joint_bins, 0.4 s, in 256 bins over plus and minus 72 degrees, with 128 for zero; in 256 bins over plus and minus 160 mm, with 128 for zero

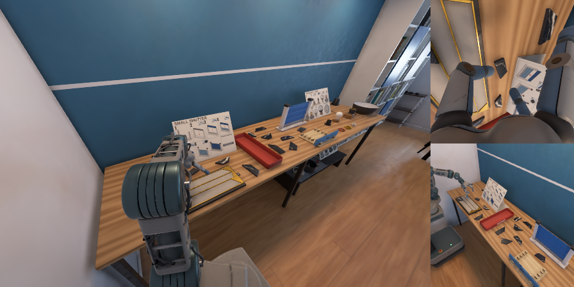R joints -47 74 2 113 0 36 24, 572 -76 892, 43 -21 -88, 54 -72 44, 52, tips 0 -36 158, 124 0 138, 0 36 157, -124 0 138. Torso joints 440. Base. Head -34 34. Camera 13 114 1430, 68 -47 -57, -57 -82 0

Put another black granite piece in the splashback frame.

152 102 152 91 128 169 74 84 128 128 128 128 128 128 128 128 128 128 128 128 128 128 128 128 128 128
